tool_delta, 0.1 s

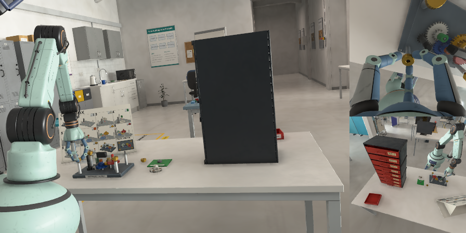R -502 382 1462, 1 100 0, 90 -1 -43, 29, tips 0 -23 145, 21 8 145, -17 15 146. Base. Camera 472, -2 16 99, 99 12 0

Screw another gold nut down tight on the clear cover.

R500500500500500500510t500497500i504505501m493501501 B500500500
